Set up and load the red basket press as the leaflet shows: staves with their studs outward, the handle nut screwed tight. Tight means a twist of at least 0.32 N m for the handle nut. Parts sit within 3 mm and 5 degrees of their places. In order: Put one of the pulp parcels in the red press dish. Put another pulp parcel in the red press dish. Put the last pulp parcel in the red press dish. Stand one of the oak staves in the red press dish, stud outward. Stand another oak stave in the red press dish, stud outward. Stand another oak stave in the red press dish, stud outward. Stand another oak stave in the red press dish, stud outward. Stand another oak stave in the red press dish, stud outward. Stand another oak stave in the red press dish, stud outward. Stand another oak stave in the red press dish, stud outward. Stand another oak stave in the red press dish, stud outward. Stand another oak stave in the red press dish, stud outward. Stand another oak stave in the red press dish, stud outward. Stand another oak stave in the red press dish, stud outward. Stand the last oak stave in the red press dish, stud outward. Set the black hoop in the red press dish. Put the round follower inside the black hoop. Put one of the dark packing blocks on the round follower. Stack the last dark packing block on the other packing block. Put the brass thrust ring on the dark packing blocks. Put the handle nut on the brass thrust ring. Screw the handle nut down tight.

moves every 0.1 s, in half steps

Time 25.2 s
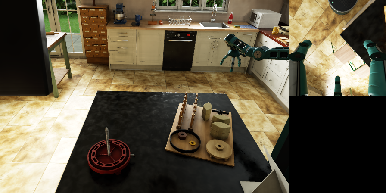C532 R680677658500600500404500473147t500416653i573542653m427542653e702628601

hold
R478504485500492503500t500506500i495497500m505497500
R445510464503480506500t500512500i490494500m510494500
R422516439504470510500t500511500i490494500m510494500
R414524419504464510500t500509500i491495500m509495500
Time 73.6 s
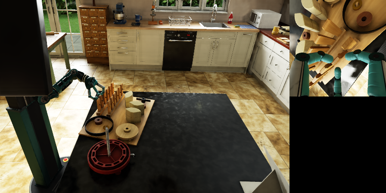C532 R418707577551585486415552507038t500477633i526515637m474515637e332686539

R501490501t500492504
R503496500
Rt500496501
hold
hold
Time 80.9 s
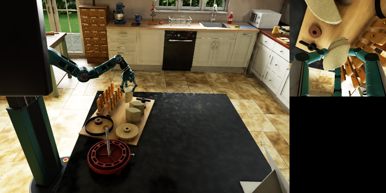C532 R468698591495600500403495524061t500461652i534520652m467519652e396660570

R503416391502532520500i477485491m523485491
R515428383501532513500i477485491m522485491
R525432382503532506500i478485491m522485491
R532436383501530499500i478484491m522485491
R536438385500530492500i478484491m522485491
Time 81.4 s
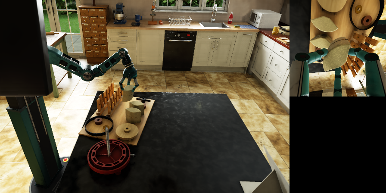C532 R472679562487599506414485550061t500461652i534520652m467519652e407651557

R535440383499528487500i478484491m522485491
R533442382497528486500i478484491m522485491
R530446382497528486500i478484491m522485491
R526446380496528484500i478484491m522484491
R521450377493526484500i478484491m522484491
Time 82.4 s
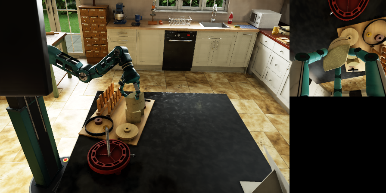C532 R483655497514599499450508586061t500461652i534520652m467519652e414637526

R474480372496530490500i478483491m522484491
R464492373496532493500i478483491m522484491
R454504378499532496500i478483491m522484491
R446520383501534499500i479483491m521484491
R437536391507534502500i479483491m521483491
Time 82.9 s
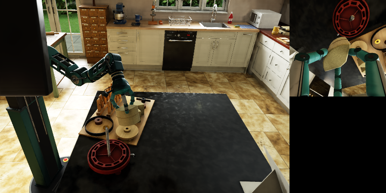C532 R474655464518598494477510597061t500461652i534520652m467519652e409634510

R431550403510534504500i479483491m521483491
R425566417511536506500i479482491m521483491
R423578432513536510500i479482491m521483491
R422586445515534510500i479482491m521483491
R423592455515532510500i479482491m521483491
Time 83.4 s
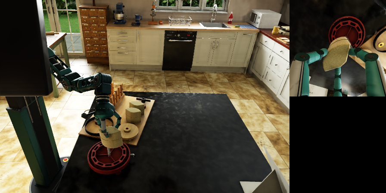C532 R454674443510599501508498600061t500461652i534520652m467519652e400637498

R428594472515530510500i479482491m521483491
R444590493513526510500i479482491m521483491
R467568512508518506500i479482491m521483491
R494540525503508503500i479482491m521483491
R508514528i479482491m521483491
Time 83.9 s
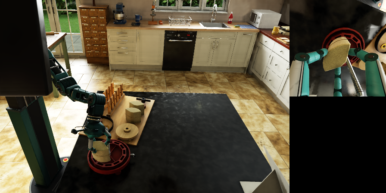C532 R442695442505599510528489595061t500461652i534520652m467519652e395642496

R509506524i479482491m521483491
R505500514i479482491m521483491
R501498504i479482491m521483491
Ri479482491m520483491
Ri480482491m520483491
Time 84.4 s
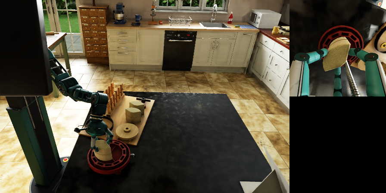C532 R444696445504599509528490596061t500461652i534520652m467519652e396643499

Ri480482491m520483491
Ri480482491m520483491
Ri480482491m520483491
Ri480482491m520483491
Ri480482491m520483491
Ri480482491m520483491
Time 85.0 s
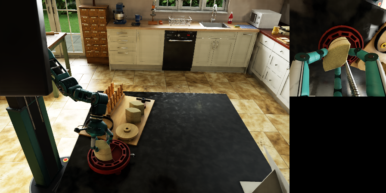C532 R444696445504599510528490596061t500461652i534520652m467519652e396643499

Ri480482491m520483491
R499496501i480481491m520483491
Ri480481491m520482491
Ri480481491m520482491
Ri480481491m520482491
Ri480481491m519482491
Ri480481491m519482491
Ri480481491m519482491
Ri481481491m519482491
Ri481481491m519482491
Ri481481491m519482491
Ri481481491m519482491
Ri481481491m519482491
Ri481481491m519482491
R503500500i481481491m519482491
R506504500i481481491m519482491
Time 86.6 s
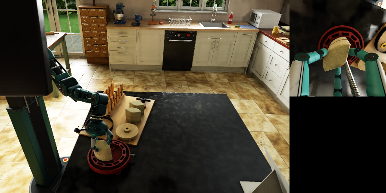C532 R444696445504599510528490596061t500461652i534519652m467519652e396643498

R507504499i481481491m519482491
R507504499497500500500i481481491m519482491
R507504499i481481492m519482492
R504506501i481481492m518482492
R503506500i481481492m518482492
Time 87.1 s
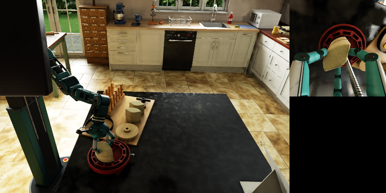C532 R446699444504600509528491596061t500461652i534519652m467519652e397641498

R500508500i481481492m518482492
R499508501i482481492m518482492
R499508501i482481492m518482492
R499510501i482481492m518482492
R500508500t500522493i482481492m518482492
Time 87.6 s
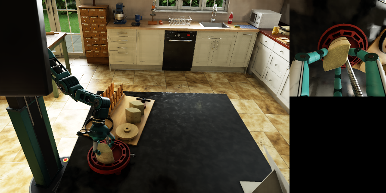C532 R446702445504600509528491596061t500461652i534520652m467519652e397641498

R499508501i482481492m518482492
R500508500i482481492m518482492
R499510501i482481492m518482492
R500506500i482481492m518482492
Ri482480492m518482492
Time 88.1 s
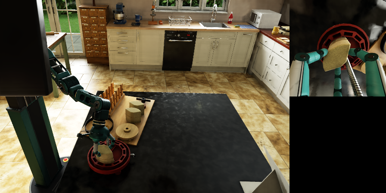C532 R446704445504600508528491596061t500461652i534520652m467519652e397641498

R499502501i482480492m518482492
Ri482480492m518482492
Ri482480492m518482492
R500498500500500500500i482480492m518482492
Ri482480492m517482492
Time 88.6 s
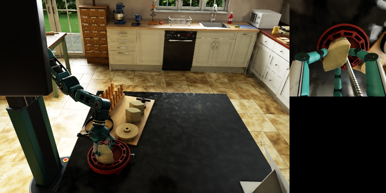C532 R446704445504600508528491596061t500461652i534520652m467519652e397641499

Ri482480492m517482492
Ri482480492m517482492
Ri482480492m517481492
Ri483480492m517481492
Ri483480492m517481492
Ri483480492m517481492
Rt500519494i482485493m517486493
Rt500509498i493492498m507492498
Rt500499500i500500501m500500501
R500500500i501500500m499500500
Rt500499500i501501500m499501500
Rt500499500
R499500499
R499478499
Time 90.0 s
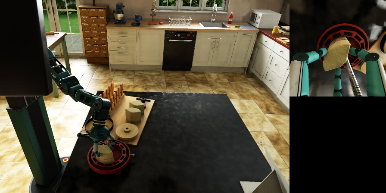C532 R446704445504600508528491596066t500458652i536521652m465520653e397641499

R499450499i500500499m500500499
R500450500
R499476501m498501500
Ri501500500
Ri501500501
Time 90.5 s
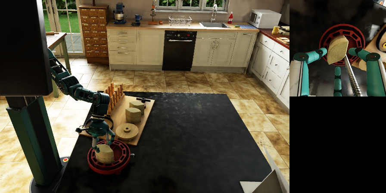C532 R446696445504600508528491596067t500458652i536521652m464521652e397642499

hold
hold
R506458503500500503500t500496500i503502500m496502500
R514416512498498507500t500490500i508505500m491505500
R526392527497494508500t500490500i508505500
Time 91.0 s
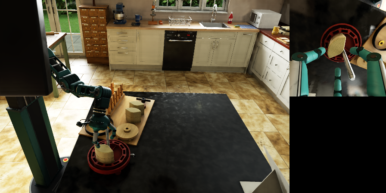C532 R448685446501600507527493596080t500451652i541524653m458524652e399638498

R536394546498490510500
R548404565496484507500
R561424577491480503500
R572462589484474498500
R579496596480468494500
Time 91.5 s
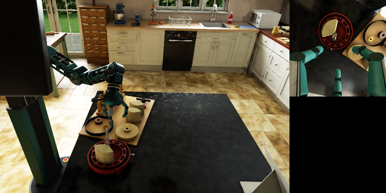C532 R463667465498600498509502600088t500447652i545526652m455526652e409632509

R575528598483464491500
R568544599486464491500
R558552600490466493500
R550556604494464494500
R539556607499464499500
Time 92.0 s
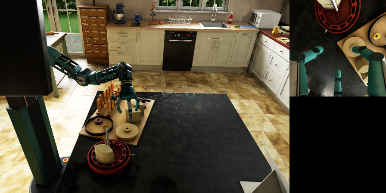C532 R479679491507599489477512597088t500447652i545526652m455526652e411644528

R531554609501464501500
R522554612503464503500
R515554613504464504500
R508554615506466506500
R501552613507466507500
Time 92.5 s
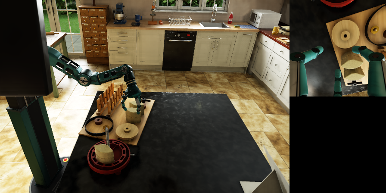C532 R484693521505600494447508585088t500447652i545526652m455526652e408652542

R494554612507466507500
R490552604507468507500
R487544582506474506500
R489532555507482504500
R494520531504490501500
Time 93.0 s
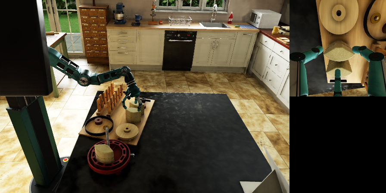C532 R481704543500600500429501570088t500447652i545526652m455526652e403657551

R495512515
R497506506501498501500
hold
hold
hold
hold
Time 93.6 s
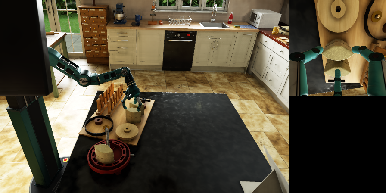C532 R481706544500600500428500569088t500447652i545526652m455526652e403657551

R500514500t500505500i496497500m504497500
R499528501499502499500
R497534500t500505500
R500530500t500505500i496498500m504498500
R500520500t500505500i496498500m504498500
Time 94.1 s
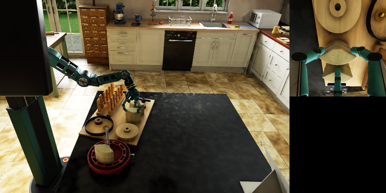C532 R480712544500600499428500570077t500453652i541524652m459524652e402658551

R500510500t500505500i496498500m504498500
Rt500505500i496497500m504498500
Rt500505500i496497500m504498500
R500500500t500499500i496497500m504498500
Rt500499500i499500500m504498500
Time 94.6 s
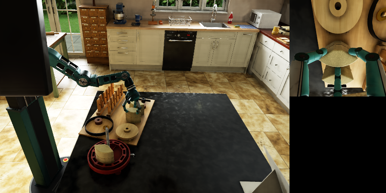C532 R481713544500600499428501570066t500458653i536521653m465520652e402658551

Rm504497500
Rt500502500i498499500m501499500
Rt500509498i488493497m510494497
Rt500517496i479488493m519489493
Rt500521494i474485490m526485490
hold
R500494500m525485489
R499466501504504499500
R500438497509514497500
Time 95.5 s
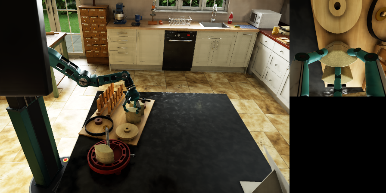C532 R480713544500600500429500570061t500460652i533519652m467519652e402659551

R500450486517536492500
R499484473526558486500
R501504463531570484500
R506506458531572481500
R509504455529572481500
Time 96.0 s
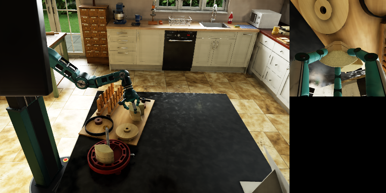C532 R482706538518597519470487595060t500460652i533519652m467519652e401660545

R512500452527572479500
R515496452527572476500i475487491
R514494454527572476500i475487491
R515488455529570475500i475488491
R519482456530568474500i475488491
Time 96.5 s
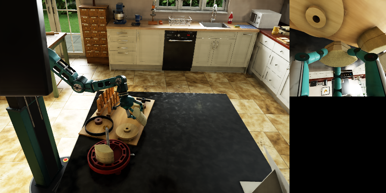C532 R486706526551584519528463588060t500460652i533519652m467519652e398662539

R518480461533568477500i475488491
R519478465534568475500i475488491
R517476472537566475500i475488491
R517472478540566475500i475488491
R517468483541566477500i475488491
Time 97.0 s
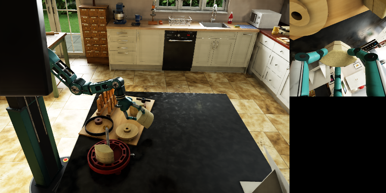C532 R492700517575566504558431543060t500460652i533519652m467519652e396664535

R514468489544564480500i475488491
R511470495548560481500i475489491
R510470499550560483500i475489491
R506472503551560487500i475489491
R501472507554558490500i475489491
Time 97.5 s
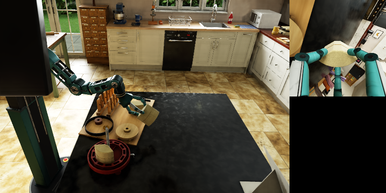C532 R496693515581557485552418475060t500460652i533519652m467519652e396663533

R497474508554556492500i475489491
R490478507555556497500i475489491
R484482504555558500500i475489491
R477486500555558502500i475489491
R469490491554558507500i475489491
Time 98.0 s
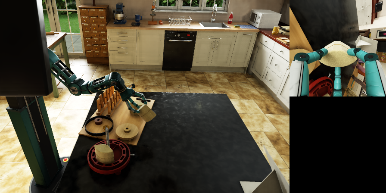C532 R493688516570566474521446419060t500460652i533519652m467519652e396663532

R462492481552558511500i475490491
R454494469549560514500i474490491
R448498461545562515500i474490491
R440502449544566516500i474490491
R433504439541568516500i474490491
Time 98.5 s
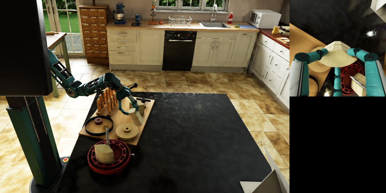C532 R480688508546585475473486405060t500460652i533519652m467519652e393664526

R425506431535568516500i474490491
R422508425532570516500i474490491
R418508421529572516500i474490490
R414508419528572515500i474490490
R409506421525574512500i474491490
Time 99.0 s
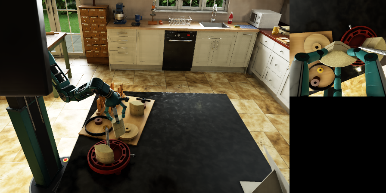C532 R458691488518597483421503439060t500460652i533519652m467519652e385667518

R411504419522574509500i474491491
R424506418518568505500i474491491
R445510423514554503500i474491490m526485489
R480512442507532502500i474491490
R508512462i474491491
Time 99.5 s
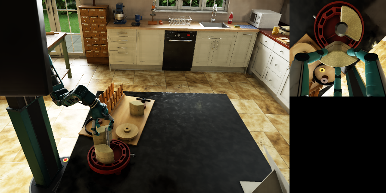C532 R441694468507600493401506488060t500460652i533519652m467519652e377668510

R517508481i474491491
R512504489i474491491
Ri474491491
Ri474491491
Ri474491491
